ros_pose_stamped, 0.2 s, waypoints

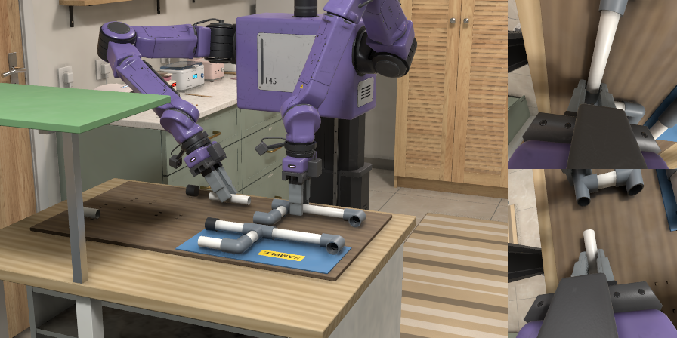R 422 -22 37, -5 57 -82, 100 8 -1, 20. L 408 158 27, 0 -1 -100, 100 8 0, 27. Base. Camera 1967 907 595, -84 -47 -27, -48 88 -1
right_pose: {position: {x: 0.4222, y: -0.0224, z: 0.0371}, orientation: {x: -0.649, y: -0.699, z: -0.202, w: 0.221}}
right_gripper: {position: 0.0199}
left_pose: {position: {x: 0.4083, y: 0.1575, z: 0.0267}, orientation: {x: 0.679, y: 0.734, z: -0.003, w: 0.002}}
left_gripper: {position: 0.0269}
base: {forward: 0.0000, left: 0.0000, turn_left: 0.000}

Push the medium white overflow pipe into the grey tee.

right_pose: {position: {x: 0.4188, y: 0.0138, z: 0.0370}, orientation: {x: -0.652, y: -0.698, z: -0.203, w: 0.216}}
right_gripper: {position: 0.0000}
left_pose: {position: {x: 0.4085, y: 0.1573, z: 0.0269}, orientation: {x: 0.679, y: 0.734, z: -0.003, w: 0.002}}
left_gripper: {position: 0.0000}
